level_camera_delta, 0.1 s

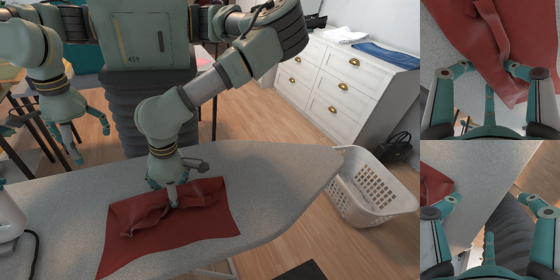R -321 373 412, 0 100 1, -30 0 95, 109, tips 0 -63 147, 54 32 147, -54 31 147. L -95 480 343, 0 100 0, 30 0 -95, 53, tips 0 36 146, 29 -18 146, -28 -17 146. Base. Camera 1394, 1 66 75, 100 -1 0

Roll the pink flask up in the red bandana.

R500500500500500500501t500500500i500500500m500500500 L500500500500500500480t500490498i491507498m509506498 B500500500
